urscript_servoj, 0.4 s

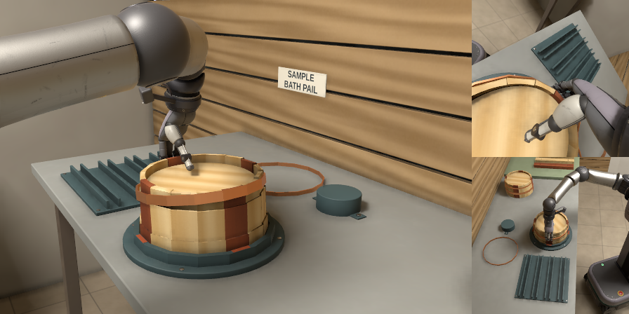R joints 105 31 67 70 -66 -69 -31, 569 -119 99, -18 -36 -91, 40 82 -41, 81, tips 13 -11 103, 18 90 104, 3 90 105, -11 90 102. Torso joints 725. Base. Camera -98 -646 380, 82 50 -29, 52 -85 0
servoj([1.8252, 0.5412, 1.1618, 1.2171, -1.1493, -1.1983, -0.5437])
rq_move(0)
set_thumb([0.013, -0.011, 0.103])
set_index([0.018, 0.090, 0.104])
set_middle([0.003, 0.090, 0.105])
set_ring([-0.011, 0.090, 0.102])
set_torso([0.725])
set_base([0.000, 0.000, 0.0000])

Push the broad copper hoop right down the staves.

servoj([1.8299, 0.5632, 1.1554, 1.2335, -1.1501, -1.1987, -0.5510])
set_thumb([0.013, -0.011, 0.104])
set_index([0.017, 0.088, 0.104])
set_ring([-0.010, 0.090, 0.102])
